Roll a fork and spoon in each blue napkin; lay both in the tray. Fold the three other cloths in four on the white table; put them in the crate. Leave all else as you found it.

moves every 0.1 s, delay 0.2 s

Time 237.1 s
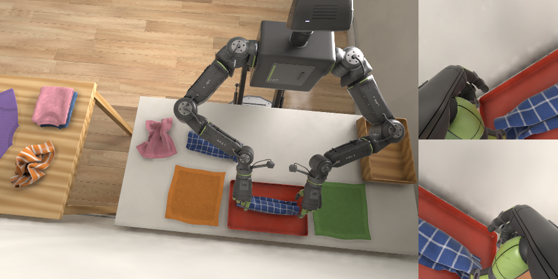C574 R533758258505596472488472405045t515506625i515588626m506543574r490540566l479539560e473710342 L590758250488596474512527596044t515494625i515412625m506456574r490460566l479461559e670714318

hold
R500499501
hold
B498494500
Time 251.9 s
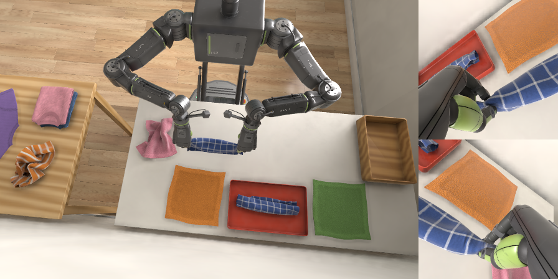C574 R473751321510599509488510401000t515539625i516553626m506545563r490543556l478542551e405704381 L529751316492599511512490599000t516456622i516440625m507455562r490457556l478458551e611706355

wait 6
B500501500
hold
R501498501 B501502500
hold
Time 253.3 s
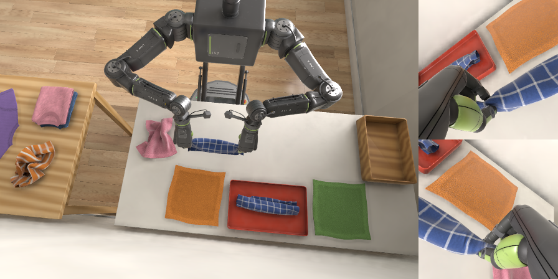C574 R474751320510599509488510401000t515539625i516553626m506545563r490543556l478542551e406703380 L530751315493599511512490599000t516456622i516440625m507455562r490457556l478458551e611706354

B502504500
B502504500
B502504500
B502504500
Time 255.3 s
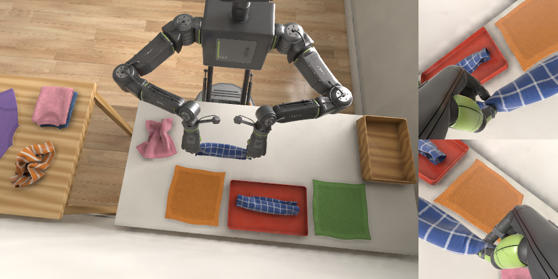C574 R483751314510599509488510401000t515539625i516553626m506545563r490543556l478542551e415703375 L538751310492599511512490599000t516456622i516440625m507455562r490457556l478458551e620706348

B501503500
B501503500
hold
B501502500
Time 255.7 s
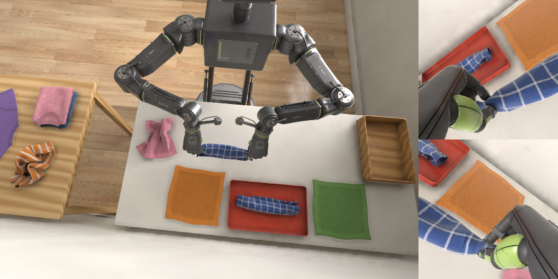C574 R484751313510599509488510401000t515540625i516553626m506545563r490543556l478542551e416703374 L540751309492599511512490599000t516456622i516440625m507455562r490457556l478458551e621706348

hold
hold
B501501500
hold
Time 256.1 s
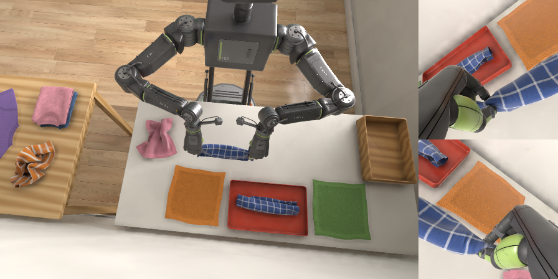C574 R485751313510599509488510401000t515540625i516553626m506545563r490543556l478542551e417703373 L540751308492599511512490599000t516456622i516440625m507455562r490457556l478458551e622706347

B502504500
B506513500
B512525500
L505500499501500500500 B518536500
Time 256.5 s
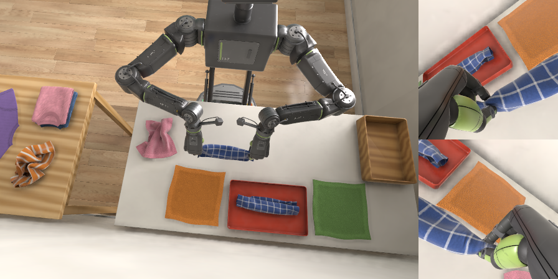C574 R486751312510599509488510401000t515540625i516553626m506545563r490543556l478542551e419704372 L542751308493599511512490599000t516456622i516440625m507455562r490457556l478458551e624706346

L506501498 B523545500
B526552500
B527556500
B528557500
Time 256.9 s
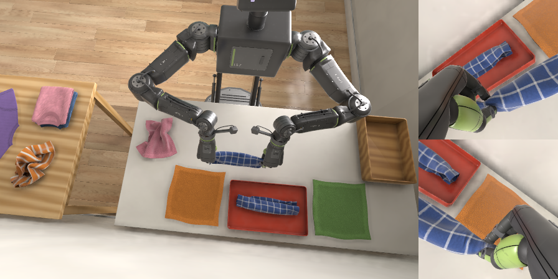C574 R501751302510599509488510401000t515540625i516553626m506545563r490543556l478542551e432704364 L557751298493599512511489599000t516456622i516440625m507455562r490457556l478458551e636706338

B527555500
B525550500
B521543500
B517535500
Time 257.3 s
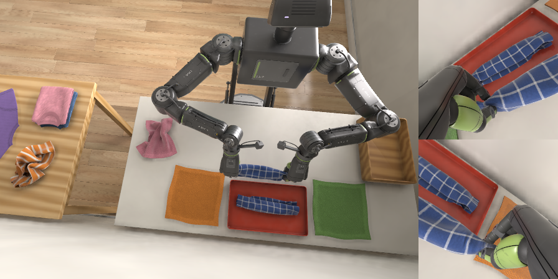C574 R524751287510599509488510401000t515540625i516553626m506545563r490543556l478542551e454703350 L580752283493599512512489599000t516456622i516440625m507455562r490457556l478458551e658706323

B512525500
B506512500
hold
hold
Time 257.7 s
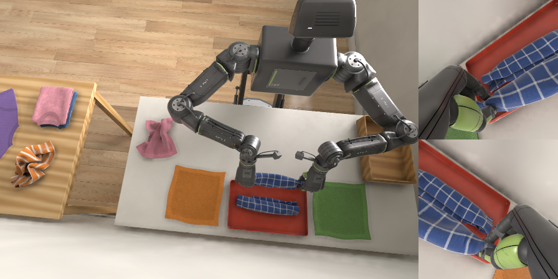C574 R537751279509599509487510401000t515540625i516553626m506545563r490543556l478542551e468703340 L593752274493599512512489599000t516456622i516440625m507455562r490457556l478458551e673706314

hold
hold
hold
hold
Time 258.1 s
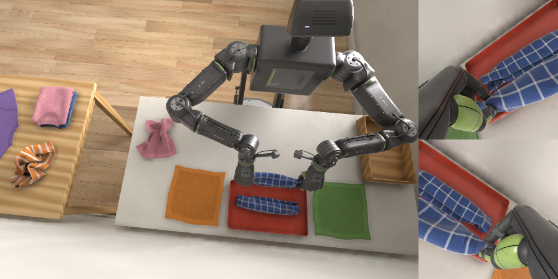C574 R536751280510599509487510401000t515540625i516553626m506545563r490543556l478542551e469703340 L591751275493599511512490599000t516456622i516440625m507455562r490457556l478458551e673706313

hold
hold
hold
hold
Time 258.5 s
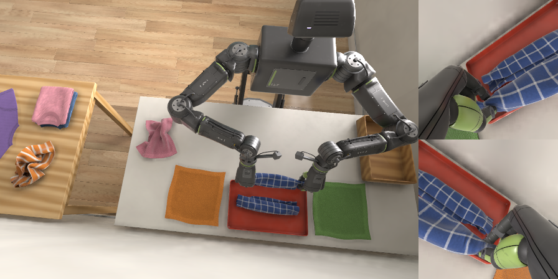C574 R537751279510599509488510401000t515540625i516553626m506545563r490543556l478542551e469704340 L592752275493599512512489599000t516456622i516440625m507455562r490457556l478458551e674706313

hold
hold
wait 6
R500499498 L500499498
R500499494501500500500 L500499494501500500500
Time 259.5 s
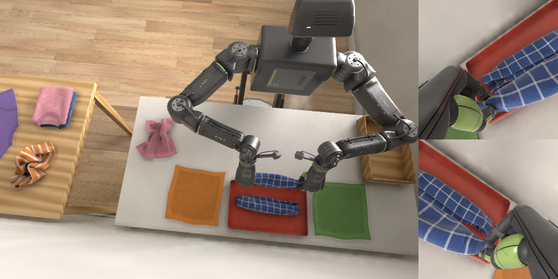C574 R537751279510599509488510401000t515540625i516553626m506545563r490543556l478542551e469703340 L592751275493599512512489599000t516456622i516440625m507455562r490457556l478458551e674706313

R499500489 L499500489
R499500485501500500500 L499500485501500500500
R499500484502500500500 L499500484502500500500
R499500485 L499499485
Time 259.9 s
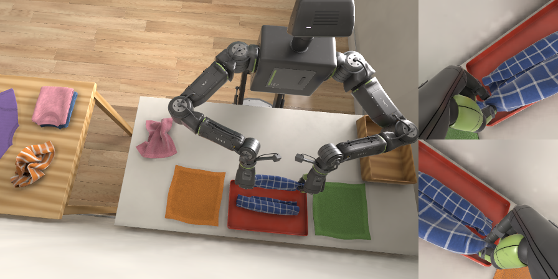C574 R536752277510599510488511401000t515540625i516553626m506545563r490543556l478542551e470704339 L592752272493599513512488599000t516456622i516440625m507455562r490457556l478458551e673706313

R498500485501500499500 L499499485501500500500
R499499485501500499500 L499500485501500500500
R499499485502500500500 L499500485501500500500
R499500485 L499500485501500500500
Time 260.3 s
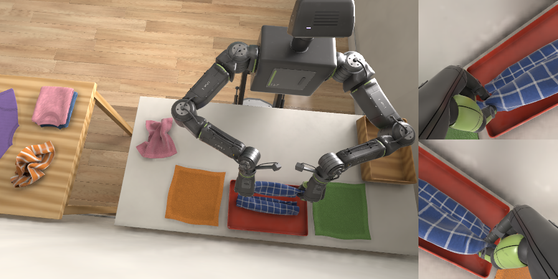C574 R535752269511599513488514402000t515540625i516553626m506545563r490543556l478542551e474704335 L591752264493599515512485598000t516456622i516440625m507455562r490457556l478458551e669706311

R498501484501500500500 L499501484502500500500
R499502485502500500500 L499502485502500500500
R499503486502500500500 L499503485502500500500
R499505487502500500500 L499504486
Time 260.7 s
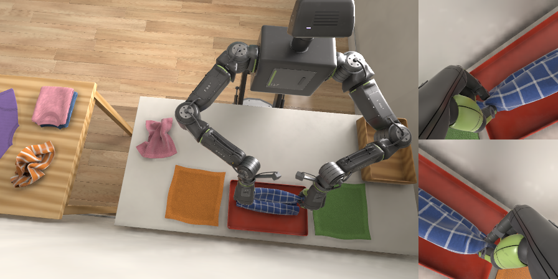C574 R535753262511598515488517402000t515540625i516553626m506545563r490543556l478542551e477704333 L590753258493598518512483598000t516456622i516440625m507455562r490457556l478458551e666707309

R498506487502500499500 L499506487502500500500
R499506486502500499500e512499492 L499506486502500499500
R498506486502500500500e513500492 L499506486502500499500e486499495
R499506487 L499506487502500500500
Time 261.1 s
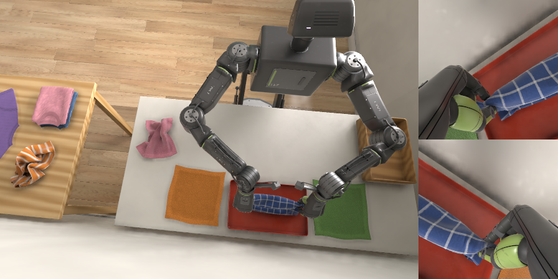C574 R534755256511598519488520403000t515540625i516553626m506545563r490543556l478542551e481706330 L590755251493598521512480597000t516456622i516440625m507455562r490457556l478458551e661708308

R499507488501500500500 L499506487
R499509488502500500500 L499509488501500500500
R499509489 L499509489501499500500
R499510490 L499510490501499500500
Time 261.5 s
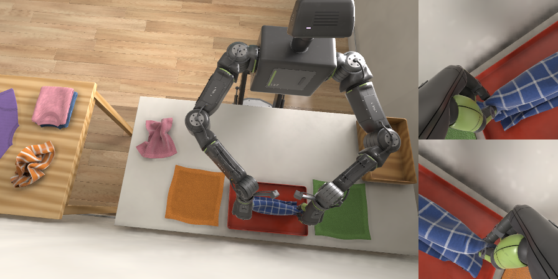C574 R533759250511597522488523403000t515540625i516553626m506545563r490543556l478542551e486706327 L589758245494597524512477597000t516456622i516440625m507455562r490457556l478458551e656708306

R499511491500500500500 L499511491501500500500
R499511491501500500500 L499512491
R499510490 L499511490
R499509489 L500509489
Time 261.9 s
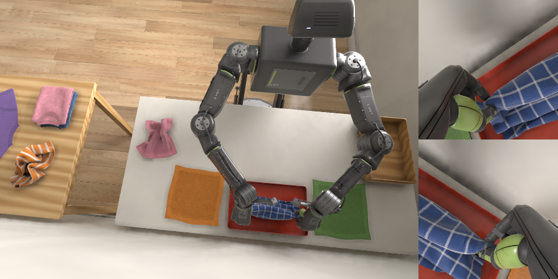C574 R533763245512596524488525404000t515540625i516553626m506545563r490543556l478542551e491709324 L588763240494596526511475596000t516456622i516440625m507455562r490457556l478458551e650710305

R499510490499500500500 L500509489
R499510490498500500500 L500510490499500500500
R499509490497500500500 L499510491497500500500
R499509492496500501500 L499509491496500500500
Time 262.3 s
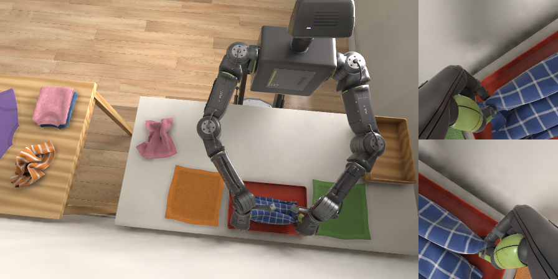C574 R532769239512596524489525404000t515540625i516553626m506545563r490543556l478542551e498712322 L588769234494596526512474596000t516456622i516440625m507455562r490457556l478458551e644713304

R499509495496500501500 L499508494495500500500
R500506497496500500500 L500506497496500500500
R500502499 L501503500
L500500501
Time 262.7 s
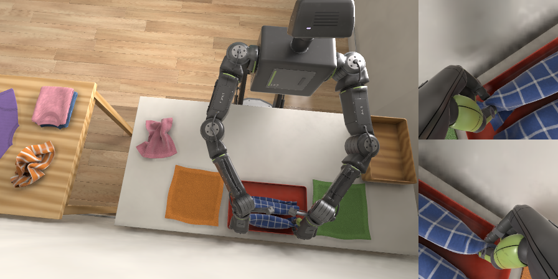C574 R531773236511597520489521403000t515540625i516553626m506545563r490543556l478542551e499714321 L587773231494597522512479597000t516456622i516440625m507455562r490457556l478458551e642715304

hold
hold
hold
R500501502497501501500 L501500501496500500500
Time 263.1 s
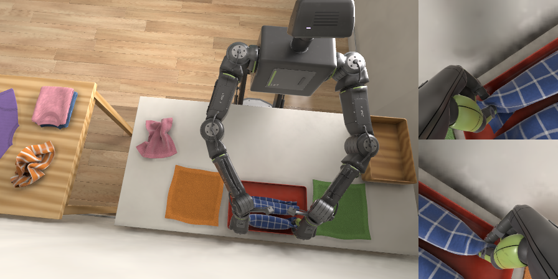C574 R531774235511598518489519403000t515540625i516553626m506545563r490543556l478542551e499715321 L587774230494598520512481597000t516456622i516440625m507455562r490457556l478458551e642716304

R501503503494501501500 L501502502493500501500
R501503503493500501500 L501503503493500501500
R500502503493500501500e491500503 L500502503493500501500
R500502503493500501500 L499502503493500501500
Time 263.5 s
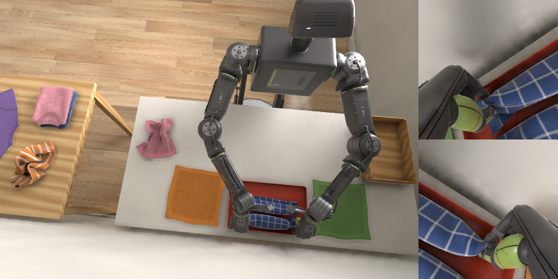C574 R532775235510599511488512402000t515540625i516553626m506545563r490543556l478542551e496716323 L587775230493599513512488599000t516456622i516440625m507455562r490457556l478458551e646717305

R500500503493500500500 L500501503494500501500e508500502
L500499502496500500500
L501498501498500500500
hold
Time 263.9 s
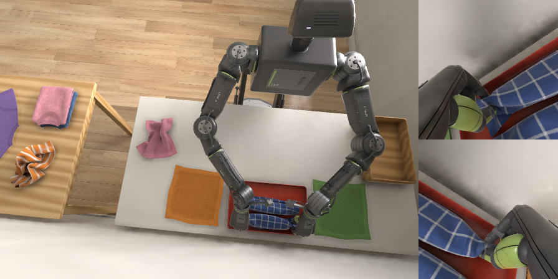C574 R531776236509600503487504401000t515540625i516553626m506545563r490543556l478542551e492715325 L587776230492600505512496599000t516456622i516440625m507455562r490457556l478458551e650718306

R501499501 L500499501
hold
hold
hold
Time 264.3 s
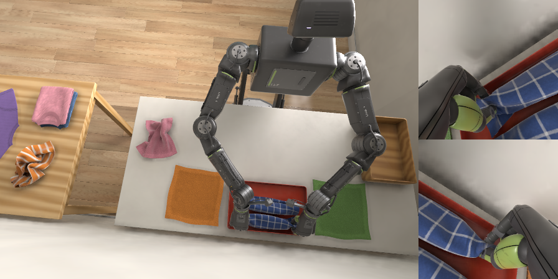C574 R532776236509600503487504401000t515540625i516553626m506545563r490543556l478542551e492716325 L587776230492600504512497599000t516456622i516440625m507455562r490457556l478458551e650717306

hold
L500499502
hold
hold
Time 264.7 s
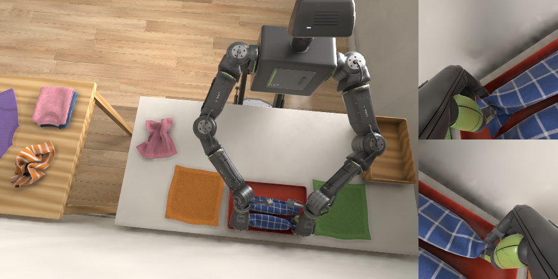C574 R532776236509600503487504401000t515540625i516553626m506545563r490543556l478542551e492716325 L587776230492600504512497599000t516456622i516440625m507455562r490457556l478458551e650717306

hold
R500499502499499500500t504530485i506470484m500500501r500500501l500500501 Lt502480490i504525489m500500501
Rt502510495i502491496m500499505r500498503l500500503 L500499500t501498498i502509496m500502504r500502503l501501503
R500499502499500500500t500485500i499517501m500499509r500498505l501498506 Lt499519502i499490500m500501506r500502507l501503505
R500498502498500500500t500476500i498524500m500501507r500498508l501498507 L500499501499500500500t499527503i498482501m500501507r500501505l500502504
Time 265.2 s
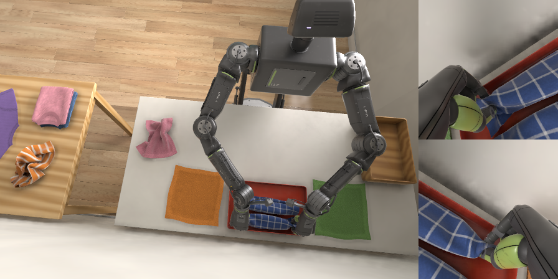C574 R532776236509600502488503401000t515540625i516553626m506545563r490543556l478542551e491716325 L587776230492600504512497599000t516456622i517440625m507455563r490457556l478458551e650717306

Rt500474500i498526499m500500506 L500498502498500500500t499527502i498479502r500501503l500501503
R501498502497500501500t500487500i499513499r500500504l500499503 L500498502497500500500t500514500i499490500m499500506r500500502
R501498502497500501500i500504499r500500502 L500498502497500500500t500504500r500500502l500500502
R500498502498500500500t500501500i500499500m500500501 L501498502498500500500i500501500m500500503r500500502
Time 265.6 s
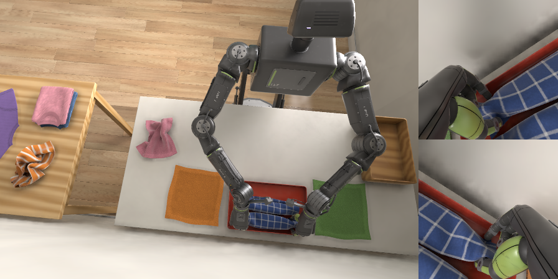C574 R531776236509600500488501401025t515519625i515574626m506544572r490540564l479540558e490716326 L587776230492600503512498599025t515480625i515425626m507456570r490459562l478461556e651717306

R500497502498500500500 L501497502498500500500t500499500r500500502l500500502
R500497503497500500500 L501496503497500500500r500500502
R500496503497500500500 L500496503
R500495503498500500500 L500496503498500501500l501500501
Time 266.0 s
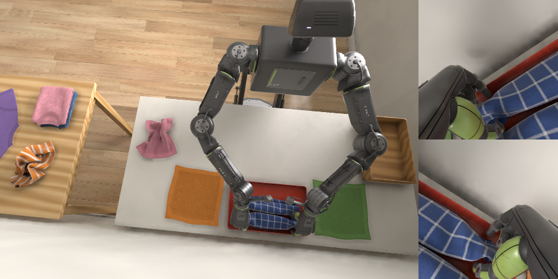C574 R532775236508600496488497401030t515516625i515577625m506544574r490540566l478539559e488716327 L587775231491600499512502599029t515484624i515423625m506456574r490460565l478461559e653718307

R501494502498500500500 L500495502497500501500
R500494502498500500500 L501494502497500500500
R500494503497500501500 L501493503498500500500
R500493503 L500493503498500500500
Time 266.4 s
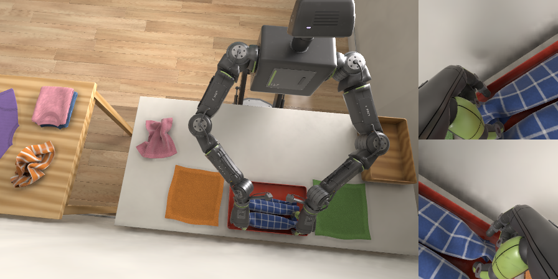C574 R532774237508599493488494401029t515516625i515577625m506544574r490540566l478539559e487716327 L587774231491599495512506599029t515484624i515423625m506456574r490459566l479461560e654718307

R501492503498500500500 L500492503498500500500
R501490502497500500500 L500490502497500500500
R500488503 L501487503497500501500
R500485504498500500500 L500485504498500501500
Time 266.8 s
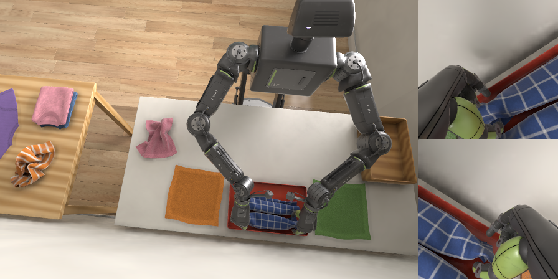C574 R532772237507599490488491401029t515516625i515577625m506544574r490540566l478539559e485715328 L587772232491599492512509599029t515484624i515423625m506456574r490459566l479461560e656717307

R501482506498500500500 L501482506498500500500
R501479510498500500500 L500479509498500500500
R501477516498500500500 L501477516e511488502
R502477520e488488506 L502477520
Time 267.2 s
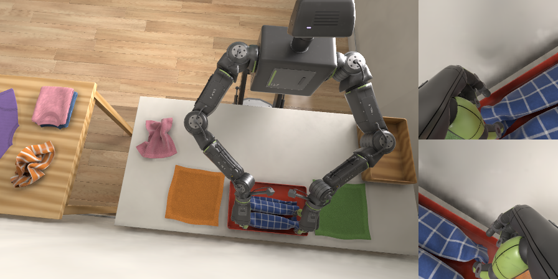C574 R532766238507599486488487402029t515516625i515577625m506544574r490540566l478539559e483713329 L587766233490599489512513599029t515484624i515423625m506456574r490459566l479461560e659715308

R502485514 L502485515
hold
L500500500500500500500
R500500500
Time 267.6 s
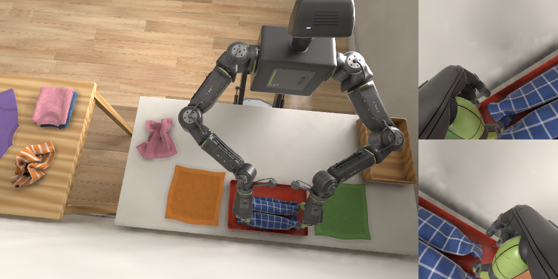C574 R533757245507598484488485402029t515516625i515577625m506544574r490540566l478539559e478709332 L588757239490599487512514598029t515484624i515423625m506456574r490459566l479461560e663711309

hold
hold
B498505500
B494515500
